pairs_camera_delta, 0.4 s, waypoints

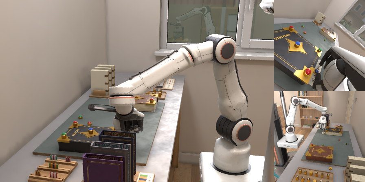R -54 214 1284, 0 94 34, 14 -33 93, 19, tips 24 38 154, 24 95 156, 9 62 105, -14 57 94, -30 55 85. Base. Camera 1423, 1 -95 -30

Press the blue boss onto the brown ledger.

position x=+0 y=+2 z=+1 rotation rx=-0.5 ry=-0.1 rz=+0.2 grip=-1 thumb thumb_x=+0 thumb_y=+0 thumb_z=+0 index index_x=+0 index_y=+0 index_z=+1 middle middle_x=+0 middle_y=+0 middle_z=+0 ring ring_x=+0 ring_y=+0 ring_z=-1 little little_x=+0 little_y=+0 little_z=+0 | base forward=+0 left=+0 turn_left=+0.0
